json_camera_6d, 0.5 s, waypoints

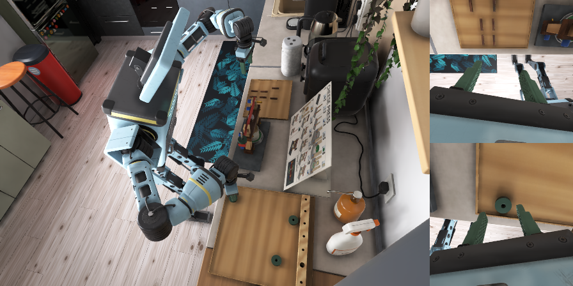R 76 208 1146, 16 57 80, 15 79 -59, 54. L 157 -376 1309, 17 57 81, -44 78 -45, 70. Base. Camera 2028, -17 -56 -81
{"right": {"position": [0.076, 0.208, 1.146], "rotation": [0.975, -0.219, -0.044, 0.151, 0.791, -0.594], "gripper": 0.054}, "left": {"position": [0.157, -0.376, 1.309], "rotation": [0.882, 0.276, -0.383, -0.439, 0.777, -0.451], "gripper": 0.070}, "base": [0.000, 0.000, 0.000]}

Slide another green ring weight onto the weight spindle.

{"right": {"position": [0.080, 0.240, 1.183], "rotation": [0.977, -0.204, -0.058, 0.131, 0.796, -0.591], "gripper": 0.054}, "left": {"position": [0.157, -0.376, 1.309], "rotation": [0.881, 0.275, -0.384, -0.439, 0.777, -0.451], "gripper": 0.070}, "base": [0.000, 0.000, 0.000]}
